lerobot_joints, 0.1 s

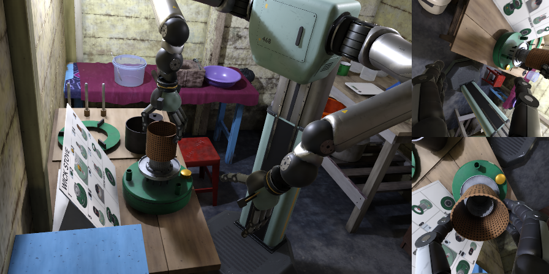R joints 103 24 -114 101 -69 8 47, 513 -101 247, 0 1 -100, -50 86 1, 93, tips 0 -57 145, 23 49 147, 0 53 146, -23 49 147. L joints 101 54 -125 92 -43 32 -140, 543 248 223, -4 -55 -84, -7 -83 55, 126, tips 0 76 145, 23 -74 146, 0 -74 147, -23 -74 146. Torso joints 833. Base. Camera 1170 642 846, -65 -56 -52, -71 69 14
{"right_j1.pos": 103.1, "right_j2.pos": 23.6, "right_j3.pos": -113.7, "right_j4.pos": 101.5, "right_j5.pos": -69.0, "right_j6.pos": 8.2, "right_j7.pos": 46.7, "right_grip.pos": 73, "right_thumb_x.pos": 0.0, "right_thumb_y.pos": -57.0, "right_thumb_z.pos": 144.9, "right_index_x.pos": 23.0, "right_index_y.pos": 48.7, "right_index_z.pos": 146.8, "right_middle_x.pos": 0.0, "right_middle_y.pos": 53.3, "right_middle_z.pos": 146.5, "right_ring_x.pos": -23.0, "right_ring_y.pos": 48.7, "right_ring_z.pos": 146.5, "left_j1.pos": 101.0, "left_j2.pos": 54.3, "left_j3.pos": -125.0, "left_j4.pos": 91.8, "left_j5.pos": -42.8, "left_j6.pos": 32.5, "left_j7.pos": -140.5, "left_grip.pos": 100, "left_thumb_x.pos": 0.0, "left_thumb_y.pos": 75.6, "left_thumb_z.pos": 144.9, "left_index_x.pos": 23.0, "left_index_y.pos": -73.7, "left_index_z.pos": 146.5, "left_middle_x.pos": 0.0, "left_middle_y.pos": -74.0, "left_middle_z.pos": 146.5, "left_ring_x.pos": -23.0, "left_ring_y.pos": -73.9, "left_ring_z.pos": 146.5, "t1.pos": 833.4, "forward.pos": 0.0, "left.pos": 0.0, "turn_left.pos": 0.0}

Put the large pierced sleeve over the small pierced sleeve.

{"right_j1.pos": 100.7, "right_j2.pos": 22.7, "right_j3.pos": -116.4, "right_j4.pos": 100.4, "right_j5.pos": -65.8, "right_j6.pos": 5.7, "right_j7.pos": 46.4, "right_grip.pos": 61, "right_thumb_x.pos": 0.0, "right_thumb_y.pos": -44.4, "right_thumb_z.pos": 145.9, "right_index_x.pos": 23.0, "right_index_y.pos": 43.2, "right_index_z.pos": 146.8, "right_middle_x.pos": 0.0, "right_middle_y.pos": 42.2, "right_middle_z.pos": 147.2, "right_ring_x.pos": -23.0, "right_ring_y.pos": 41.6, "right_ring_z.pos": 146.5, "left_j1.pos": 101.0, "left_j2.pos": 54.4, "left_j3.pos": -125.0, "left_j4.pos": 91.9, "left_j5.pos": -42.7, "left_j6.pos": 32.4, "left_j7.pos": -140.5, "left_grip.pos": 100, "left_thumb_x.pos": 0.0, "left_thumb_y.pos": 75.7, "left_thumb_z.pos": 144.9, "left_index_x.pos": 23.0, "left_index_y.pos": -73.9, "left_index_z.pos": 146.9, "left_middle_x.pos": 0.0, "left_middle_y.pos": -73.4, "left_middle_z.pos": 146.9, "left_ring_x.pos": -23.0, "left_ring_y.pos": -74.6, "left_ring_z.pos": 146.7, "t1.pos": 833.9, "forward.pos": 0.0, "left.pos": 0.0, "turn_left.pos": 0.0}
